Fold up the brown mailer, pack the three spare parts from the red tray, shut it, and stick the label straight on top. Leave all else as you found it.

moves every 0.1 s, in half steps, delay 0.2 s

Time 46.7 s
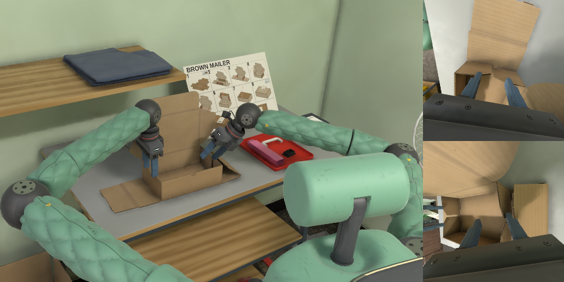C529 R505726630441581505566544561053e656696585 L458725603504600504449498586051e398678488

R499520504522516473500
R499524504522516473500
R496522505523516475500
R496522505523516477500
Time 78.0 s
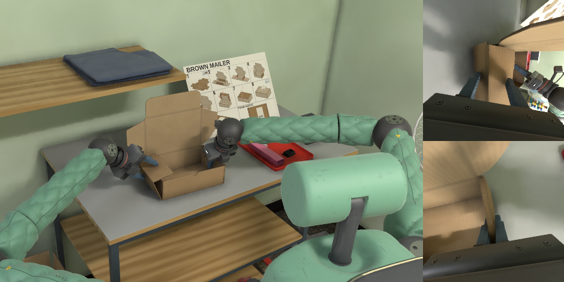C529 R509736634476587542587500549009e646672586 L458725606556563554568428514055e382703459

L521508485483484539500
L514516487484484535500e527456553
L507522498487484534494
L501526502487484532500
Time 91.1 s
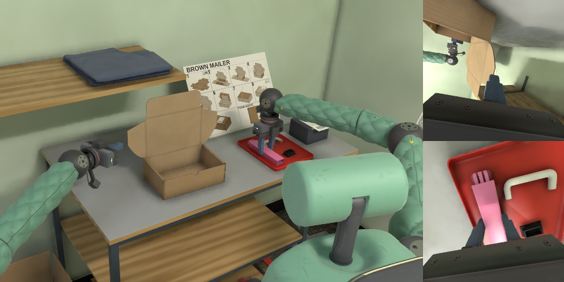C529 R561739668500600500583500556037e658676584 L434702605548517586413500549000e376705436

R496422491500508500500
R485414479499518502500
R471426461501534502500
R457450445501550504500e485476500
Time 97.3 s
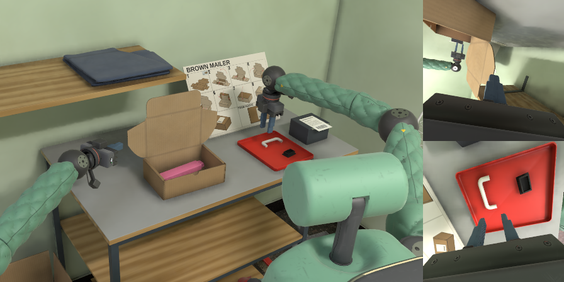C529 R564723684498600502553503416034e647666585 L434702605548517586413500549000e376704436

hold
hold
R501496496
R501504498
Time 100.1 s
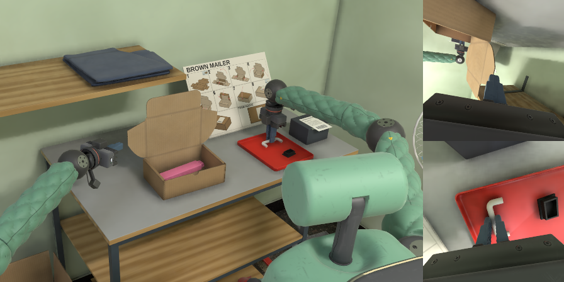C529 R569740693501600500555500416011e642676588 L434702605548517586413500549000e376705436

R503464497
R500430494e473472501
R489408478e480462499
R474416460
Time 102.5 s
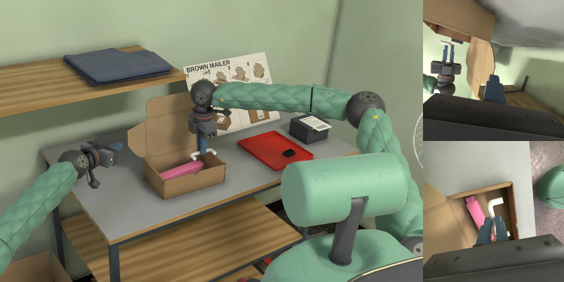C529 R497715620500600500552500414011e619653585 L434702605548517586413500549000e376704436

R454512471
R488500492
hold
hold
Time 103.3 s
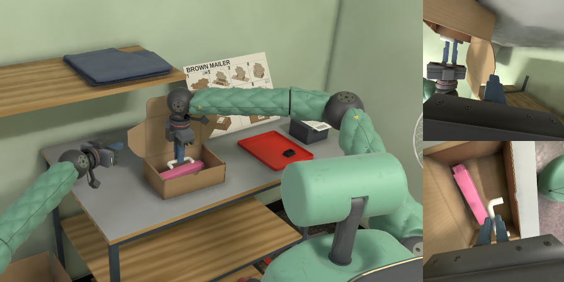C529 R481720611500600500551500414011e605654584 L434702605548517586413500549000e376704436

R502562499
R503546497500500500510e482530503
R502520499
R502504499
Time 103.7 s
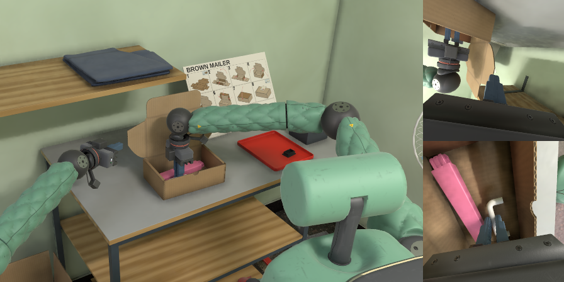C529 R481738611500600500551500414011e605663586 L434702605548517586413500549000e376704436

hold
hold
hold
R502460499
R502422499
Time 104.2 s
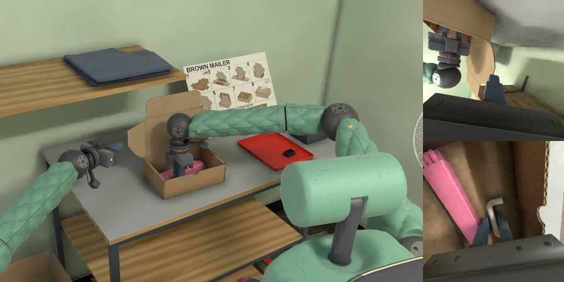C529 R481741611500600500551500414021e604664586 L434702605548517586413500549000e376704436

R502394499
R508390500500500500507
R540424519500498500500e520474495
R577470538500496500514
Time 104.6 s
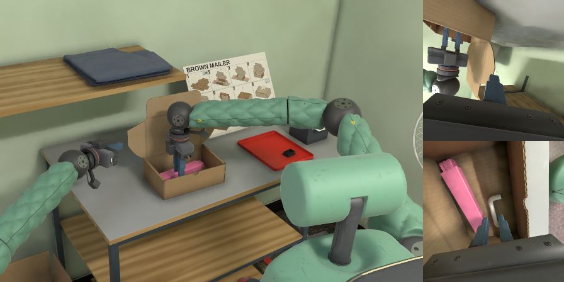C529 R481728611500600500551500414021e605658585 L434702605548517586413500549000e376704436

R596492549500496500500
R597492548500496500507
R594490545500496500500
R593490545500496500507e562512501
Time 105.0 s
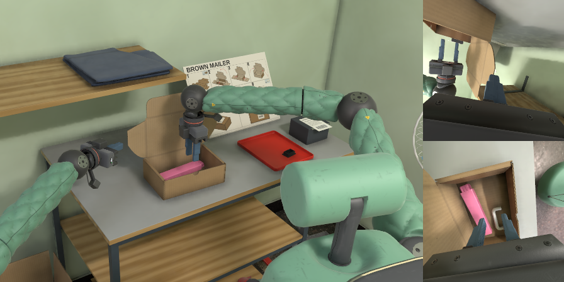C529 R495718618500600500553500415035e617654585 L434702605548517586413500549000e376704436

R595492545500496500500e558510500
R595492547500496500505e554512498
R596494550500494500500
R594498549500494500500
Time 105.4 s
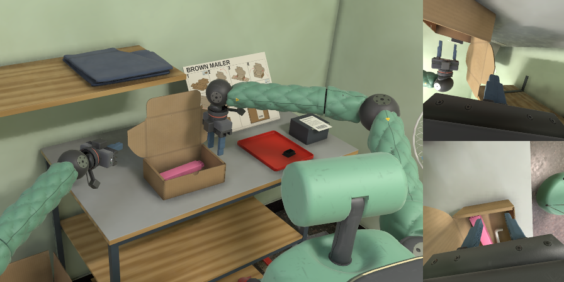C529 R514716628500600500556501417049e634655585 L434702605548517586413500549000e376704436

R590504548500496500500
R592506548501496498500
R592508548501494498500e539516494
R592510550500494500500e537516494
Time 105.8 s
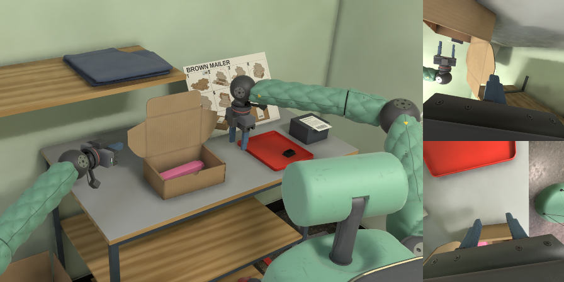C529 R534717639499600500559501419054e649658583 L434702605548517586413500549000e376704436

R593512553500494500500
R590512550500494500500
R592512550500494500500
R590510550500494500500
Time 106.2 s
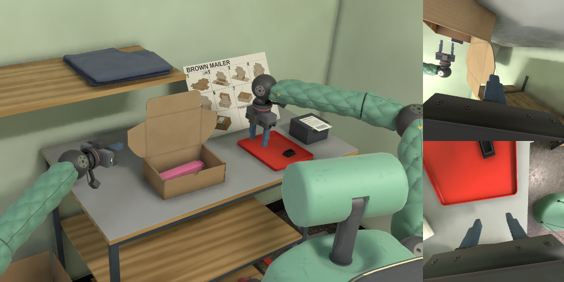C529 R553719650500600500563500422054e660660581 L434702605548517586413500549000e376705436

R592510550500494500500e522516496
R590514550
R579528543502496499500
R563544534
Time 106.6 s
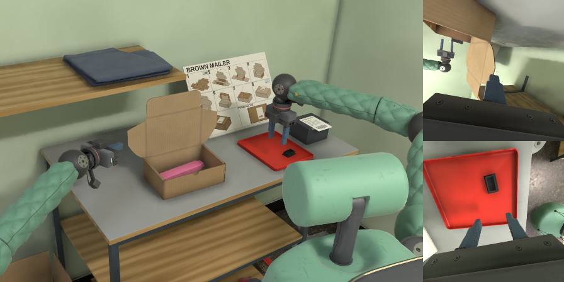C529 R573722661500600500566500425054e669664578 L434702605548517586413500549000e376705436

R534532518500498500500
R511510505
hold
R499496496
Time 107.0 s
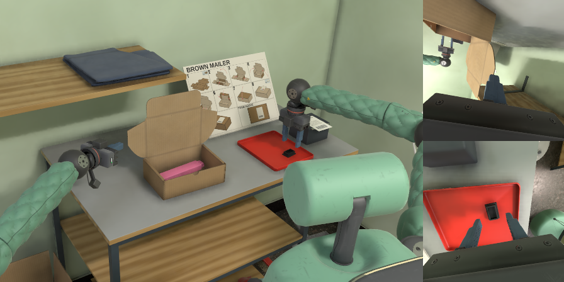C529 R586730669500600500568500426054e674668577 L434702605548517586413500549000e376705436

R501502496
R500524500500506500500
R500548500500510500500
R500550500500508500500
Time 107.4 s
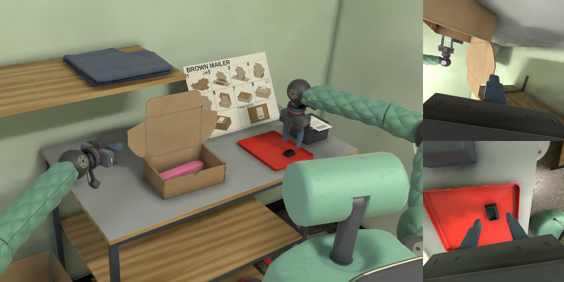C529 R586730669500600500568500426054e675669577 L434702605548517586413500549000e376705436

R501534498
R501516498
hold
hold
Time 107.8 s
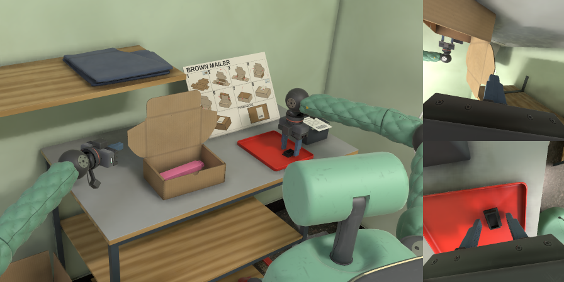C529 R585739669500600500564500423054e674673578 L434702605548517586413500549000e376705436

R501496498500500500494
hold
hold
R501496498500500500494
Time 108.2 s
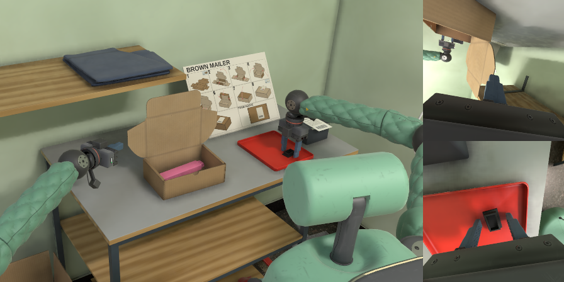C529 R585740669500600500564500423052e674673578 L434702605548517586413500549000e376705436

hold
R501496498500500500494
hold
R502498499500500500494
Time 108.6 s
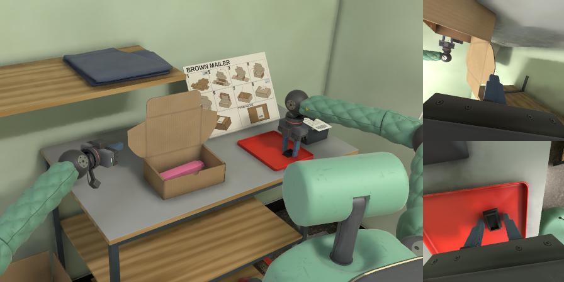C529 R585740669500600500564500423042e674673578 L434702605548517586413500549000e376705436

hold
R501498498502500501494
hold
R501496498500500500494
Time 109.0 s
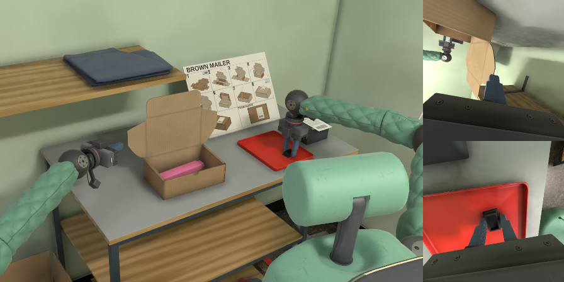C529 R585740669500600500564500423024e674673578 L434702605548517586413500549000e376705436

hold
R501498498500500500494
hold
hold
R503464497e481488507
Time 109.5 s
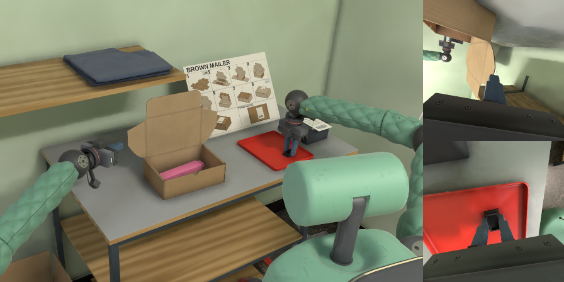C529 R585740669500600500564500423022e674673578 L434702605548517586413500549000e376705436

R499428496500498500500e480472505
R481410486500492500500e474466505
R457414474500486500500
R430440460500476500500
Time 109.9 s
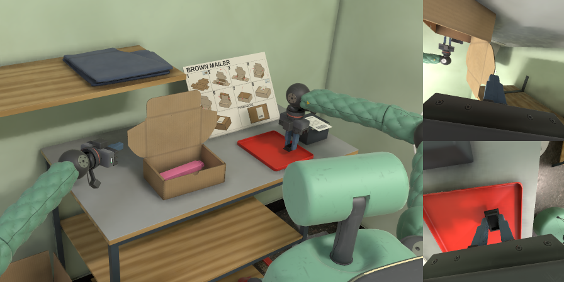C529 R585734669500600500564500423022e674669577 L434702605548517586413500549000e376705436

R412470451500468500500
R405484447500466500500
R405482445500466500500e441492519
R402482442500464500500e437488518
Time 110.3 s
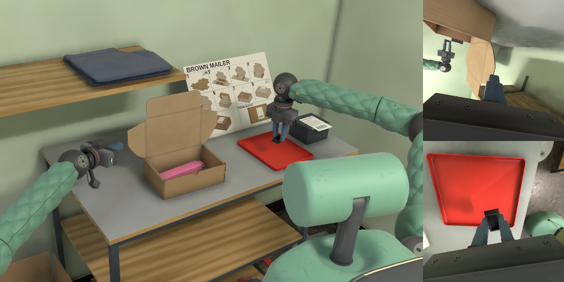C529 R569721660500600500578500438022e669664579 L434702605548517586413500549000e376705436

R406482443500466500500
R406482443499466502500
R403484444499464502500
R407484447500464500500
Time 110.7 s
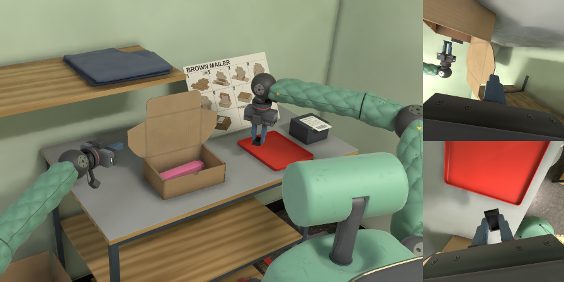C529 R548718648500600501592500460022e659661581 L434702605548517586413500549000e376705436

R406486443500462500500e421496515
R410490444499452502500e423498514
R415494447499442502500
R417498448500436500500
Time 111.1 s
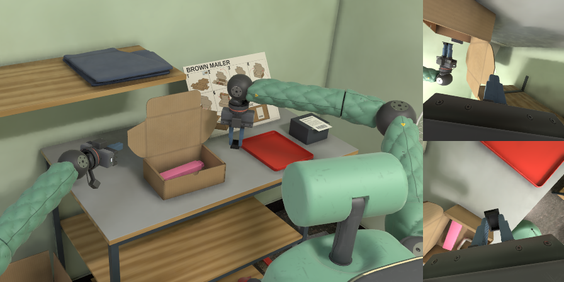C529 R527715636500600501599500488022e645659584 L434702605548517586413500549000e376705436

R419502448500436500500
R422510451500442500500
R431516458500448500500e429518507
R459512474499468502500
